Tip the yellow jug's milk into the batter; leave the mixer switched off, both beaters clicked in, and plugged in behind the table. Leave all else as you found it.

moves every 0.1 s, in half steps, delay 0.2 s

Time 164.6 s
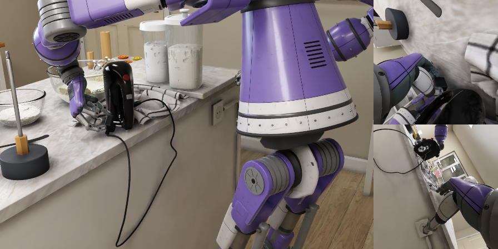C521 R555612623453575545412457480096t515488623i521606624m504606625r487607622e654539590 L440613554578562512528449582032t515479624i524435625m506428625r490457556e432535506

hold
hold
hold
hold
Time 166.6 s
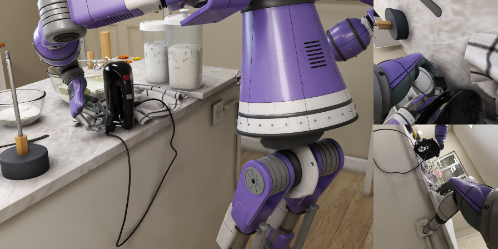C521 R555612623453575545412457480096t515488623i521606624m504606625r487607622e654539590 L440613554578562512528449582032t515479624i523435624m507429625r490457556e432535506

hold
hold
hold
hold
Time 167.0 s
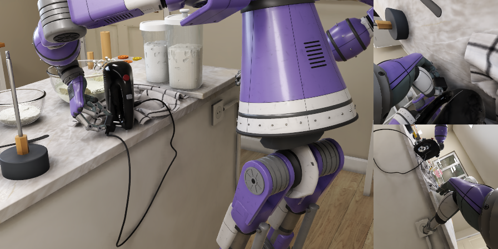C521 R555612623453575545412457480096t515488623i521606624m504606625r487607622e654539590 L440613554578562512528449582032t515479624i523435624m507429625r490457556e432535506

hold
hold
hold
hold
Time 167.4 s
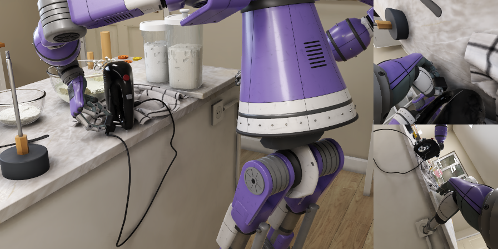C521 R555612623453575545412457480096t515488623i521606624m504606625r487607622e654539590 L440613554578562512528449582032t515479624i523435624m507429625r490457556e432535506

hold
hold
Lt501486497i500501500
hold
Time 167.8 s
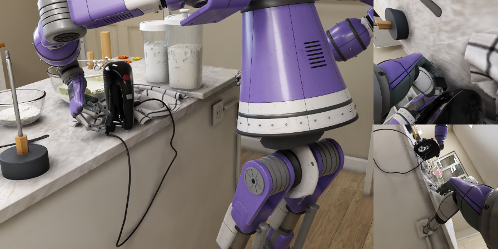C521 R555612623453575545412457480096t515488623i521606624m504606625r487607622e654539590 L440613554578562512528449582032t515479624i523435624m507429625r490457556e432535506

hold
hold
hold
hold
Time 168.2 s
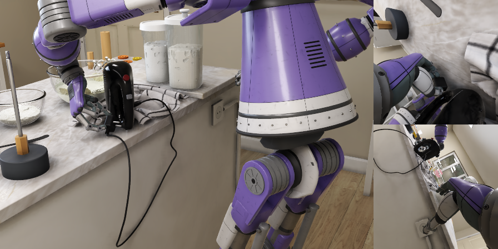C521 R555612623453575545412457480096t515488623i521606624m504606625r487607622e654539590 L440613554578562512528449582032t515479624i523434624m507428625r490457556e432535506

hold
hold
hold
hold
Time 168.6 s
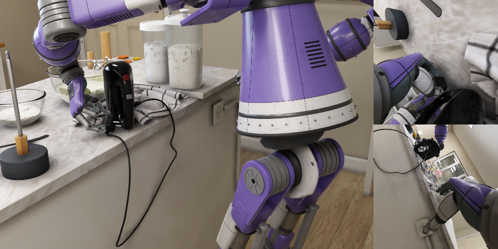C521 R555612623453575545412457480096t515488623i521606624m504606625r487607622e654539590 L440613554578562512528449581032t515479624i523434624m507428625r490457556e432535506

hold
hold
hold
hold
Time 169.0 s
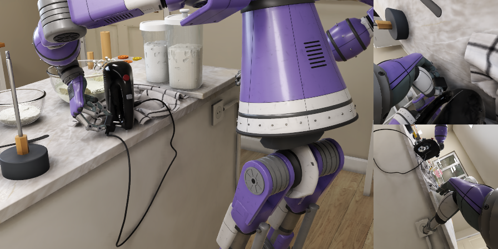C521 R555612623453575545412457480096t515488623i521606624m504606625r487607622e654539590 L440613554578562512528449582032t515479624i523434624m507428625r490457556e432535506

hold
hold
hold
hold
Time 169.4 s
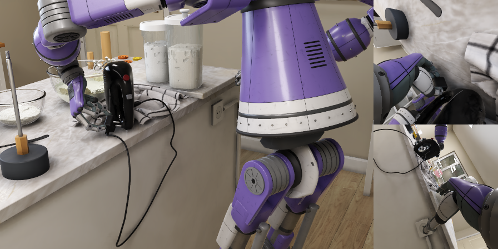C521 R555612623453575545412457480096t515488623i521606624m504606625r487607622e654539590 L440613554578562512528449582032t515479624i523434624m507428625r490457556e432535506

hold
hold
hold
hold
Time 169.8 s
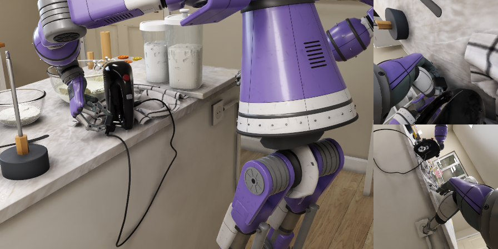C521 R555612623453575545412457480096t515488623i521606624m504606625r487607622e654539590 L440613554578562512528449582032t515479624i523434624m507428625r490457556e432535506

hold
hold
hold
hold
